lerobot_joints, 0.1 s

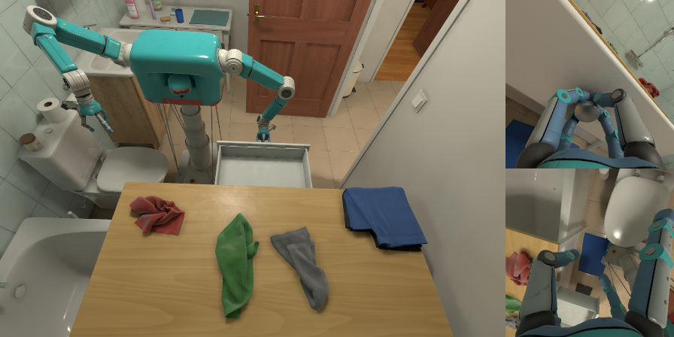R joints -40 141 47 117 116 -60 -101, 399 -303 1057, 17 -1 -99, -86 49 -15, 45, tips 0 -29 123, 96 0 109, 0 29 124, -95 0 110. L joints 1 70 -93 97 -89 -91 -27, 222 461 751, 100 0 -5, 5 -1 100, 10, tips 0 7 119, 7 0 119, 0 -16 120, -11 0 119. Torso joints 449. Base. Camera 1158 375 1881, -57 2 -82, -3 100 4
{"right_j1.pos": -40.2, "right_j2.pos": 141.5, "right_j3.pos": 46.5, "right_j4.pos": 116.9, "right_j5.pos": 116.2, "right_j6.pos": -59.9, "right_j7.pos": -101.0, "right_grip.pos": 36, "right_thumb_x.pos": 0.0, "right_thumb_y.pos": -29.3, "right_thumb_z.pos": 123.2, "right_index_x.pos": 96.2, "right_index_y.pos": 0.0, "right_index_z.pos": 108.6, "right_middle_x.pos": 0.0, "right_middle_y.pos": 29.2, "right_middle_z.pos": 123.5, "right_ring_x.pos": -94.9, "right_ring_y.pos": 0.0, "right_ring_z.pos": 109.8, "left_j1.pos": 0.9, "left_j2.pos": 69.6, "left_j3.pos": -92.5, "left_j4.pos": 96.6, "left_j5.pos": -88.8, "left_j6.pos": -90.6, "left_j7.pos": -27.4, "left_grip.pos": 8, "left_thumb_x.pos": 0.0, "left_thumb_y.pos": 6.9, "left_thumb_z.pos": 118.6, "left_index_x.pos": 7.4, "left_index_y.pos": 0.0, "left_index_z.pos": 118.5, "left_middle_x.pos": 0.0, "left_middle_y.pos": -16.4, "left_middle_z.pos": 120.0, "left_ring_x.pos": -10.8, "left_ring_y.pos": 0.0, "left_ring_z.pos": 119.1, "t1.pos": 449.5, "forward.pos": 0.0, "left.pos": 0.0, "turn_left.pos": 0.0}

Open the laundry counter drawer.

{"right_j1.pos": -40.0, "right_j2.pos": 141.4, "right_j3.pos": 46.5, "right_j4.pos": 117.1, "right_j5.pos": 116.2, "right_j6.pos": -60.0, "right_j7.pos": -100.8, "right_grip.pos": 36, "right_thumb_x.pos": 0.0, "right_thumb_y.pos": -30.1, "right_thumb_z.pos": 122.7, "right_index_x.pos": 95.6, "right_index_y.pos": 0.0, "right_index_z.pos": 109.1, "right_middle_x.pos": 0.0, "right_middle_y.pos": 29.2, "right_middle_z.pos": 123.5, "right_ring_x.pos": -97.0, "right_ring_y.pos": 0.0, "right_ring_z.pos": 107.7, "left_j1.pos": 0.0, "left_j2.pos": 69.4, "left_j3.pos": -92.8, "left_j4.pos": 96.0, "left_j5.pos": -89.3, "left_j6.pos": -91.4, "left_j7.pos": -27.2, "left_grip.pos": 0, "left_thumb_x.pos": 0.0, "left_thumb_y.pos": -8.8, "left_thumb_z.pos": 106.7, "left_index_x.pos": -17.4, "left_index_y.pos": 0.0, "left_index_z.pos": 98.5, "left_middle_x.pos": 0.0, "left_middle_y.pos": 11.6, "left_middle_z.pos": 100.7, "left_ring_x.pos": 15.6, "left_ring_y.pos": 0.0, "left_ring_z.pos": 99.3, "t1.pos": 449.4, "forward.pos": 0.0, "left.pos": 0.0, "turn_left.pos": 0.0}
